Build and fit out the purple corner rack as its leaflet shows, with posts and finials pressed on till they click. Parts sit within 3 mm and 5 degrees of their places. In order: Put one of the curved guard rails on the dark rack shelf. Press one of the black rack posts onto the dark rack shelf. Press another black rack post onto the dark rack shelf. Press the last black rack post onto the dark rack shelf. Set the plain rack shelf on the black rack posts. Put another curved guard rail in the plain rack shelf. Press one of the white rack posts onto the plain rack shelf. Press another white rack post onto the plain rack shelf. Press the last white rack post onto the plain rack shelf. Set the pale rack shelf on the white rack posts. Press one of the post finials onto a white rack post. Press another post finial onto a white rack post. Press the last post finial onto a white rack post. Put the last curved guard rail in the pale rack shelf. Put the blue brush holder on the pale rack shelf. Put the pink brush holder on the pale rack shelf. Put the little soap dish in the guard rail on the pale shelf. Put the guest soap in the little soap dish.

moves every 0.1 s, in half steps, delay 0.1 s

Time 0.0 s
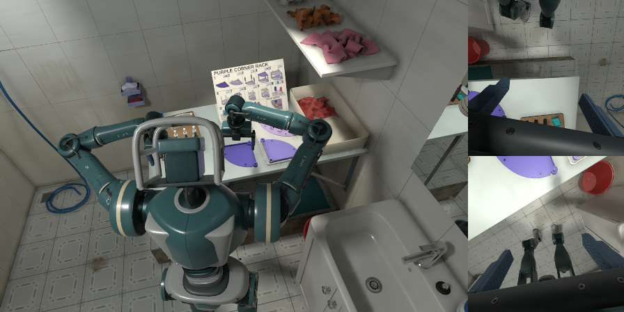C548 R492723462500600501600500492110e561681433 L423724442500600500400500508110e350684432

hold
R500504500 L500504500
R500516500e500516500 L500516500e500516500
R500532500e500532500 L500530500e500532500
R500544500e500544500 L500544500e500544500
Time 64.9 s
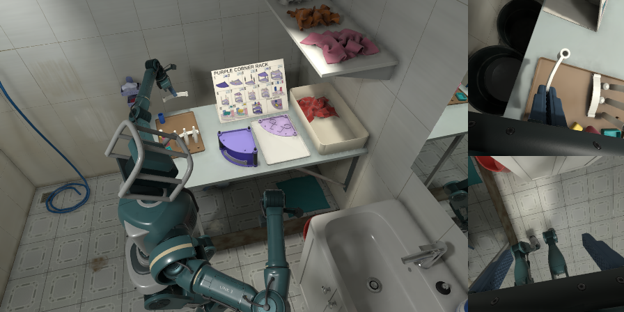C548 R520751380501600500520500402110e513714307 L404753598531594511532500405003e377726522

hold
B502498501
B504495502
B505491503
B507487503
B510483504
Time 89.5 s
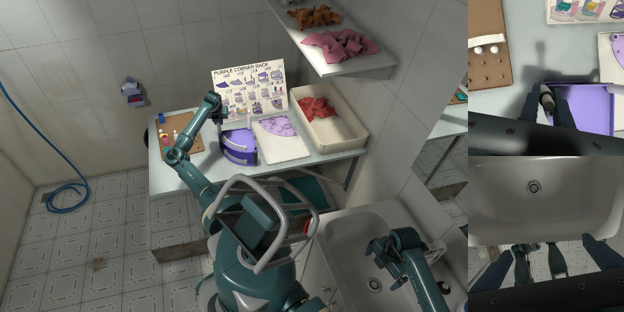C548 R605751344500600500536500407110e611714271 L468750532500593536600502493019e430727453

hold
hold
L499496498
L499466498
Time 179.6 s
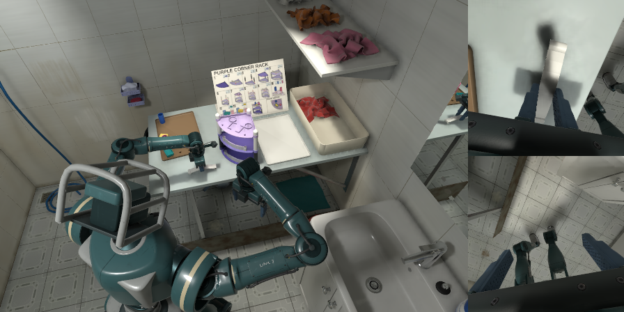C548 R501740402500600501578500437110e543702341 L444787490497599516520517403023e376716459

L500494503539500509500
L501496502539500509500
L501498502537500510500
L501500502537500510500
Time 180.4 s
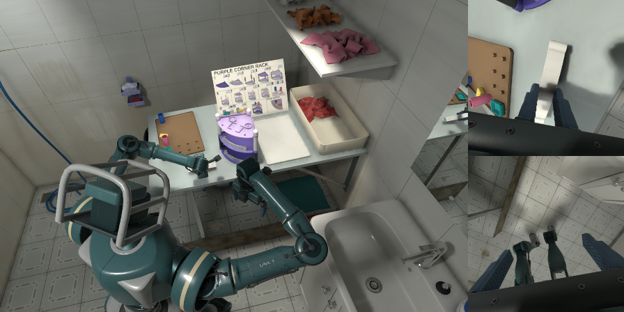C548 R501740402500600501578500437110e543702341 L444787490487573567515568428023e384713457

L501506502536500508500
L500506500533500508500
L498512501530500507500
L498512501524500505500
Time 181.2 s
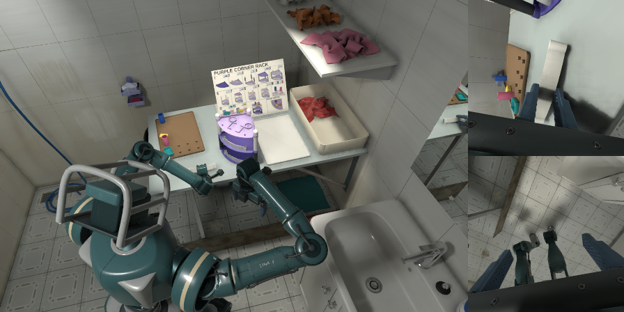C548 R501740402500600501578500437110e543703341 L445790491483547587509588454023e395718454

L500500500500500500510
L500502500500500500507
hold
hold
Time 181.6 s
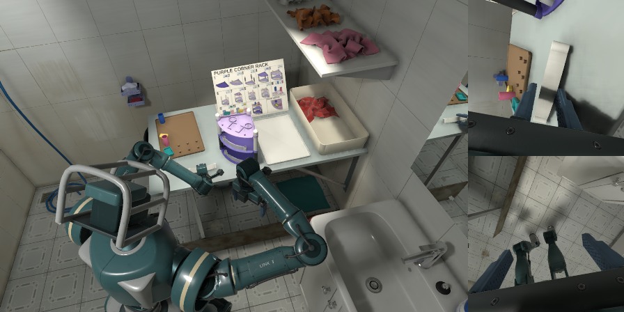C548 R501740402500600501578500437110e543703341 L444790491483546587509589455029e396718454

L500506497
L501502494
L501500494496500501500
L501500492492500499500
L503500490488500497500
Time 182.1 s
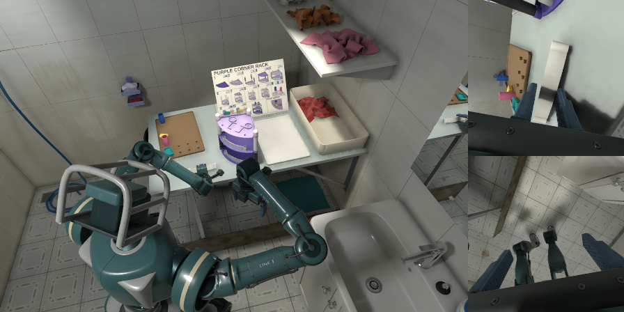C548 R501740402500600501578500437110e543703341 L445790490482547587509588454030e395718454

L503500490479500495500
L501502492474500495500
L501502494470500493500
L501502494464500492500
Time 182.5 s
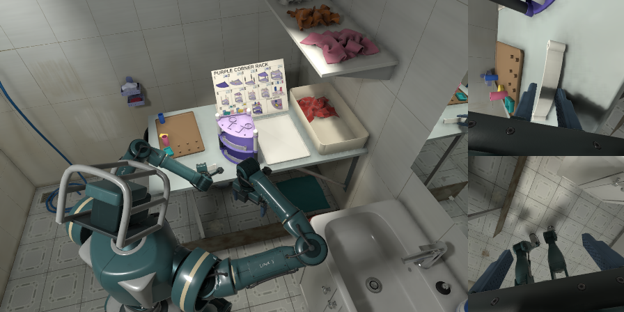C548 R501740402500600501578500437110e543703341 L445790488484561578512579440030e390715456

L502498496462500493500
L502494499464500492500
L500490500464500492500
L498488501463502490500
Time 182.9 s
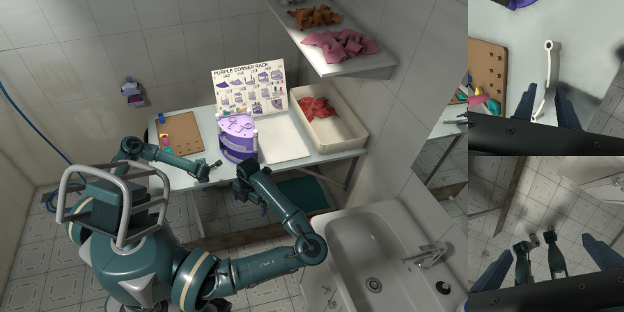C548 R501740402500600501578500437110e543703341 L445790488488580559516560422030e383713458

L501484502467504485500
L503480500473504477500
L503476500474504472500
L501478502473504470488
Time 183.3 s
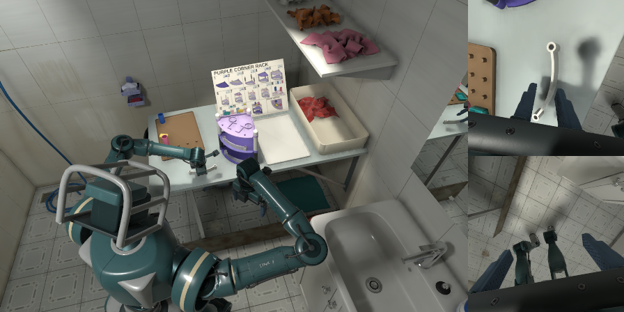C548 R501740402500600501578500437110e543703341 L445786488500592539520538410030e372713459

L502484503474504472500
L504492502474506472500
L503498500475506473500
L501504502478504477500
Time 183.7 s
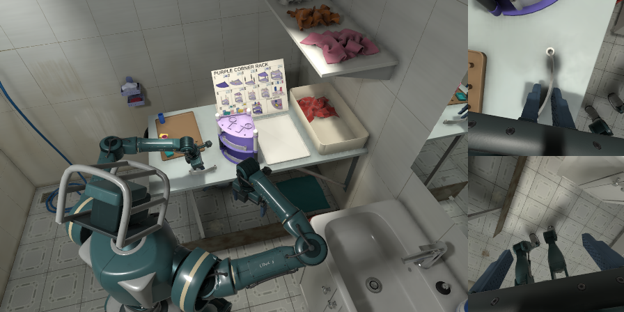C548 R501740402500600501578500437110e543703341 L446783488521596520522515404018e362716459

L501504502483502483500
L501502502489502488500
L500500500494502492500
L500502500496500495500
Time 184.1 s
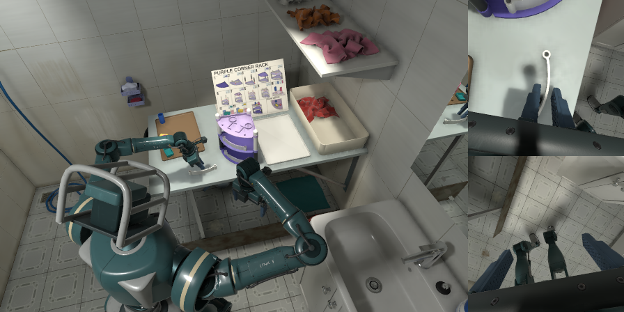C548 R501740402500600501578500437110e543703341 L446783488532594509521502402018e358719459

L500502500
hold
hold
L502514496
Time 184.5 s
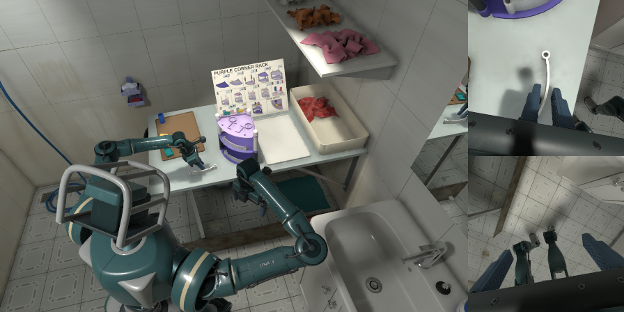C548 R501740402500600501578500437110e543703341 L446784488534594508521500402018e358719459

L504528492500498500500
L502532493
L500528497500498500500e506504501
L500524500
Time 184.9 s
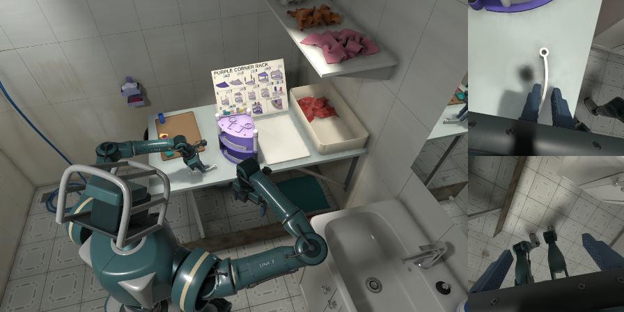C548 R501740402500600501578500437110e543703341 L447789487534594508522500403018e359721459

L501520502
L498514501
L500510500500500500482
hold
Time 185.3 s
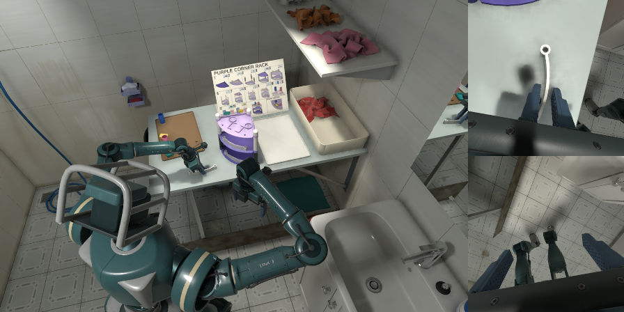C548 R501740402500600501578500437110e543703341 L447793487534594508523500403013e359722459

hold
hold
L499496498
L498476494500502500500
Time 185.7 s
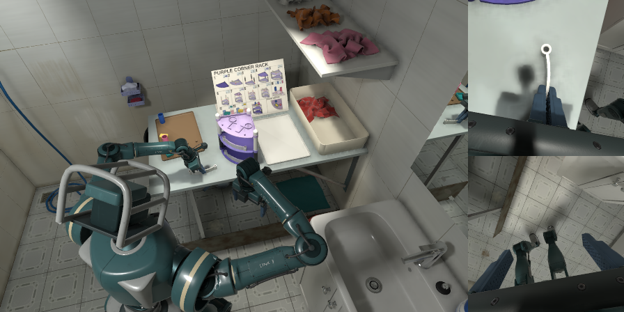C548 R501740402500600501578500437110e543703341 L447793487534594508523500403003e359723459

L494458485500506500500
L480462455500514500500
L466478421498526501500
L457492398498534501500
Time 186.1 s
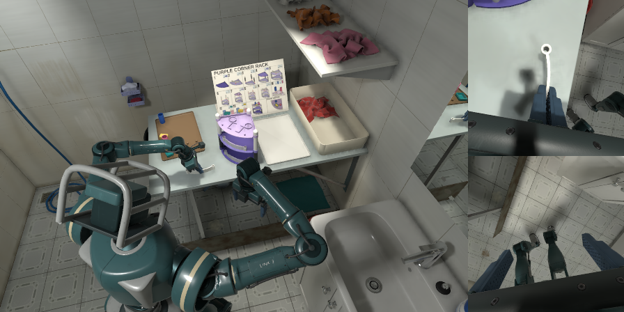C548 R501740402500600501578500437110e543703341 L442786478534594504512500401003e352719458

L454498390500536500500
L452502391500536500500e447492485
L455502399498534501500e457492485
L466502421498528501500
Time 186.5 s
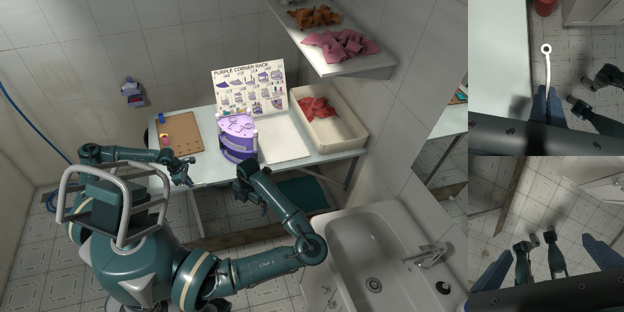C548 R501740402500600501578500437110e543703341 L433785456534594496487501401003e340718454

L476502441498520501500
L487502469498510501500
L494500489
hold
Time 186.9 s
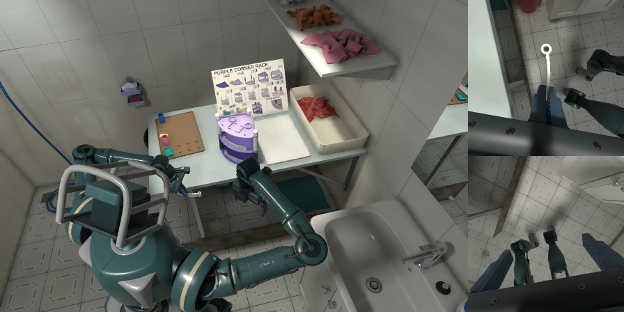C548 R501740402500600501578500437110e543703341 L429785448533594492478500403003e337718453

L500500500
B501500499
B506504491
B514511477
B523519461
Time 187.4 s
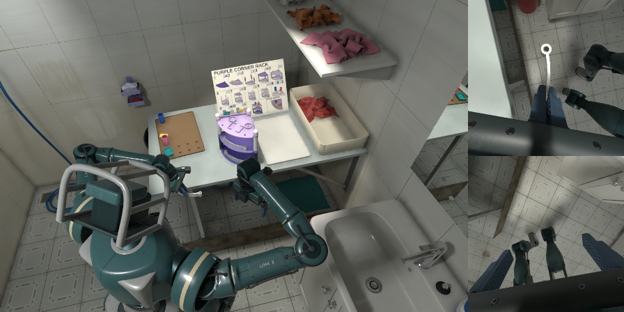C548 R503740402500600501576500435110e542703340 L432785450533594492475500403003e340718458

B531524448
B537528438
B539529435
B537529437
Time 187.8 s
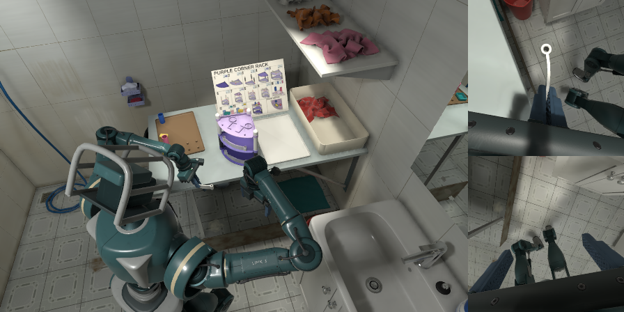C548 R509740405500600501564500423110e538703336 L448785464531594486459500409003e359718487

B534526442
B527521454
B519515468
B509508484
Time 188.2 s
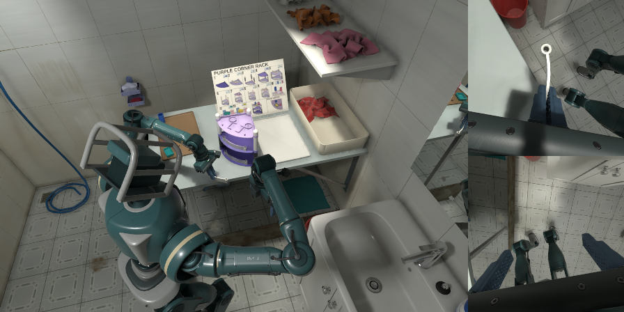C548 R515740406500600500552500415110e533703334 L463786473528594481446500416003e378718509

hold
hold
hold
hold
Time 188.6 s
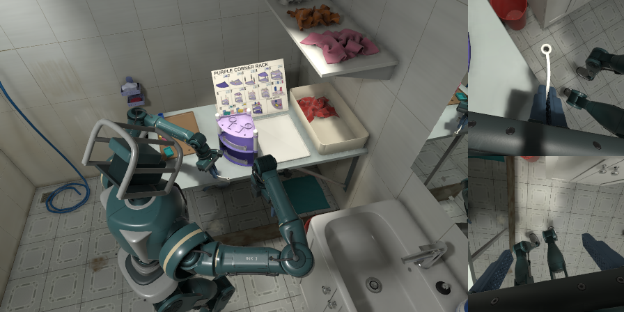C548 R515740405500600501552500414110e533703334 L463785473529594481446500416003e379718510

hold
hold
L506482508
L513460518
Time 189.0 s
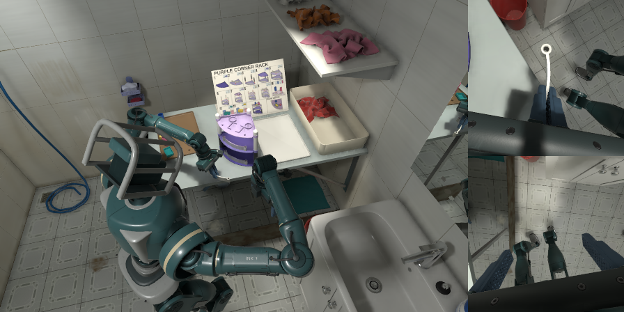C548 R515740405500600500552500414110e533703334 L464784474529594481446500416003e379718510

L520438527500502500500
L523422535
L529406543500502500500
L533398548
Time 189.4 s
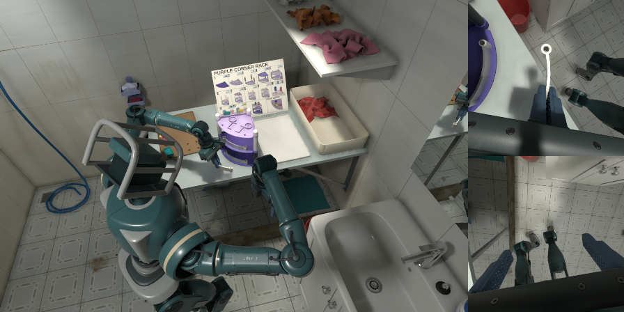C548 R515740405500600500552500414110e533703334 L468771480528594481445500417003e380714510

L536394548500502500500e525460497
L534396549e528456494
L536394553500502500500
L538402554500502500500
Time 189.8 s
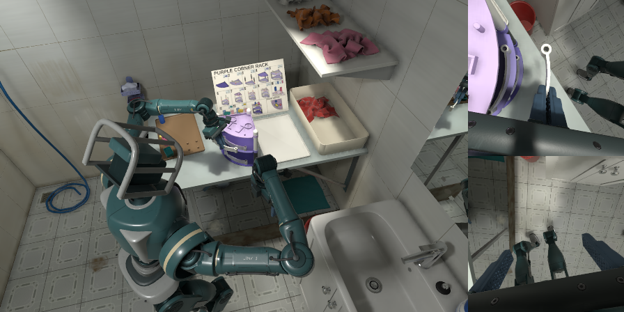C548 R515740405500600500552500414110e533703334 L475748491528594481444500417003e385706509

L542428561502504499500
L545456564
L539482556
L528498541500500500500
